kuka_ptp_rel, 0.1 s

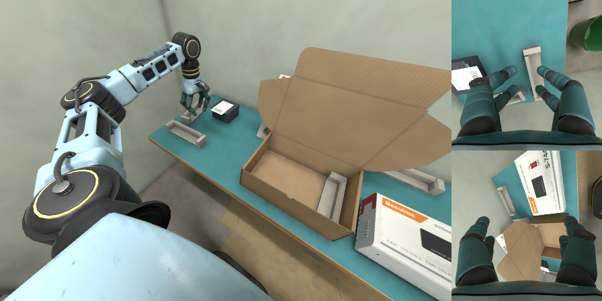R joints 150 80 -102 117 -77 103 58, 401 -340 401, 50 0 -87, -81 34 -47, 112, tips 19 -66 131, 19 66 131, -19 66 131, -19 -66 131. L joints 88 70 -75 80 87 -103 -1, 486 461 189, 0 -1 -100, -98 20 0, 30, tips 19 23 131, 19 -23 131, -19 -23 131, -19 23 131. Torso joints 611. Base. Head 36 49. Camera 115 46 549, 53 38 -75, 58 -81 0

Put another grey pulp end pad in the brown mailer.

L: PTP_REL {A1 -0.81, A2 -0.10, A3 0.13, A4 -3.85, A5 -0.79, A6 0.94, A7 -0.81}
L: GRIP(29.4)
